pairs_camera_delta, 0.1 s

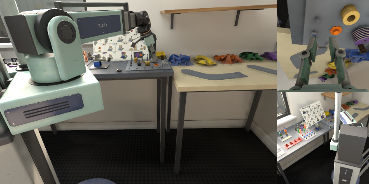R 93 -219 976, 36 76 54, -28 -47 84, 25. Base. Camera 1161, -5 -90 -44

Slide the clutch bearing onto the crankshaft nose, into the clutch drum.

position x=+35 y=+11 z=-6 rotation rx=-0.4 ry=+3.9 rz=-11.3
